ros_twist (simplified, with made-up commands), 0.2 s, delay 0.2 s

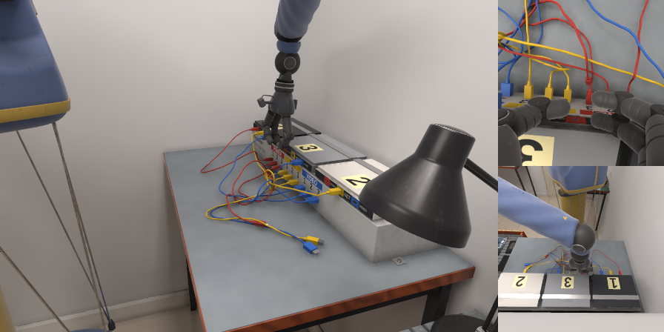R 702 -361 123, -8 6 -99, 42 91 2, 26, tips 0 -25 159, 15 22 160, -15 24 161. Camera -112 -1038 464, 66 66 -36, 70 -71 -1

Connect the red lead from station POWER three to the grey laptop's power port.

twist: {linear: {x: -0.007, y: 0.005, z: 0.021}, angular: {x: -0.09, y: -0.24, z: 0.00}}
gripper: {position: 0.028}
thumb: {thumb_x: 0.000, thumb_y: 0.000, thumb_z: 0.000}
index: {index_x: 0.000, index_y: 0.000, index_z: 0.000}
middle: {middle_x: 0.000, middle_y: 0.000, middle_z: 0.000}
